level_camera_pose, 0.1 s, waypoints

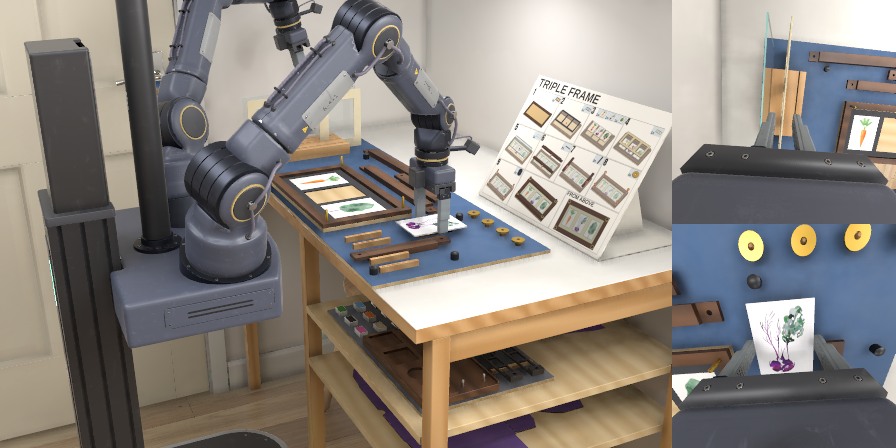R 179 620 1588, 0 100 0, 39 0 -92, 84. L -99 427 2171, 22 97 10, 39 0 -92, 24. Camera 653, -1 37 93, 100 3 0
R545655647500600500539500408084 L475607793522597510539500408024

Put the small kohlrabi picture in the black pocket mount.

R545650647500600500538500408074 L475607793522597510538500408024
